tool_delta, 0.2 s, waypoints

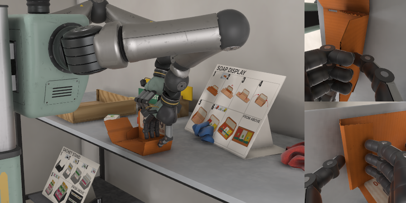R 14 400 1419, -27 90 34, -54 -43 72, 30, tips 0 -25 145, 23 23 147, 0 23 147, -23 23 147. L -10 357 1568, -27 94 -21, 73 35 58, 0, tips 0 0 145, 23 -11 108, 0 -11 108, -23 -11 108. Base. Camera 453, 0 19 98, 100 0 0

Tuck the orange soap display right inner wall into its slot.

R499507504519500500499t500500500i500500500m500500500r500500500 L500501505500500500500t500497499i500500501m500501501r500500501
